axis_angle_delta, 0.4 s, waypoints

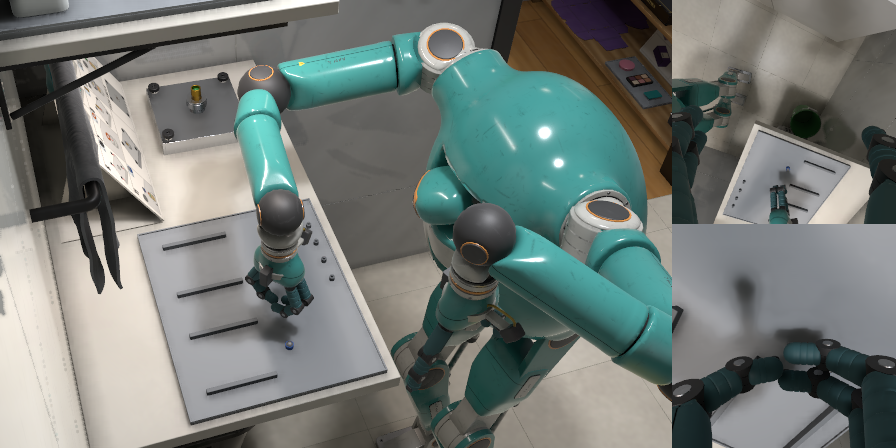R 444 -27 53, 0 0 -100, -55 83 0, 0, tips 0 -9 128, 12 8 129, -12 3 129. L 339 320 319, -1 0 -100, 96 26 -1, 126, tips 0 75 145, 12 -74 147, -12 -74 147. Base. Camera 849 885 1350, -33 -59 -74, -90 42 6

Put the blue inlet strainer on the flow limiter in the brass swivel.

right position: 0.1 0.9 0.7; rotation: -0.66 0.57 -0.50 0.1; gripper: 0.1; thumb: 0.0 -0.2 0.1; index: 0.0 0.3 0.0; middle: 0.0 0.4 0.1
left position: 0.0 -0.1 0.0
base: 0.0 0.0 0.0
